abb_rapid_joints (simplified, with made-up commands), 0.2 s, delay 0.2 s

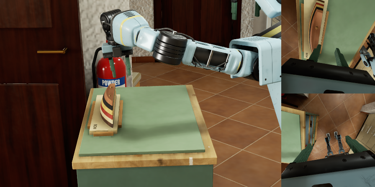R joints 148 4 -71 76 -66 115 -98, 431 22 332, 0 0 -100, 0 -100 0, 110. L joints 24 108 12 77 112 -101 -33, 403 621 183, -4 -10 -99, -43 -90 11, 46. Torso joints 346. Base. Camera -1172 1282 737, 85 -40 -35, -44 -90 -3
T_ROB_R: MoveAbsJ [148.4,3.7,-70.5,75.8,-66.5,115.2,-97.8], v10, fine, tool0;
T_ROB_R: g_MoveTo 110.0;
T_ROB_L: MoveAbsJ [23.9,107.6,12.1,77.0,111.8,-101.2,-33.4], v10, fine, tool0;
T_ROB_L: g_MoveTo 46.0;
Set_torso [346.5];
Set_base [0.0,0.0,0.0];

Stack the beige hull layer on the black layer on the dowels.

T_ROB_R: MoveAbsJ [148.5,3.7,-70.5,76.0,-66.4,115.2,-97.7], v10, fine, tool0;
T_ROB_L: MoveAbsJ [34.3,113.3,-3.5,83.8,117.1,-94.5,-32.3], v400, fine, tool0;
T_ROB_L: g_MoveTo 78.0;
